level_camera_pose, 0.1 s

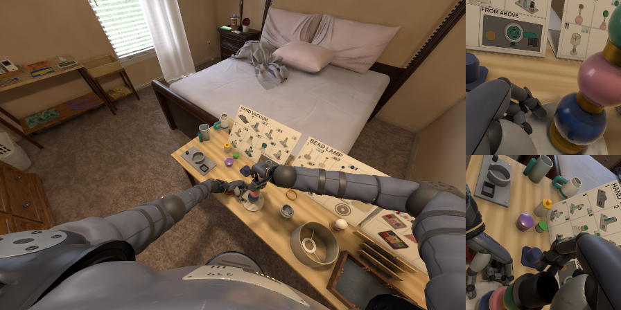R 110 610 329, 1 100 0, -38 1 93, 46, tips 15 16 124, 24 77 125, 6 77 125, -10 41 66, -21 39 59. L 82 819 350, 65 63 -44, -56 1 -83, 33, tips 17 -13 124, 16 -79 125, 6 -43 73, -10 -41 65, -21 -40 58. Base. Camera 858, 0 79 61, 100 0 0
R527653332501600500462501593046t500500500i500500500m500500500r500500500l500500500 L521705337565563456444501417033t500500500i500500500m500500500r500500500l500500500 B500500500

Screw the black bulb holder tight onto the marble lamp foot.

R528652332500600500431500572046 L520705337564563456444500417038t498503500i499496500m500500499l499500499
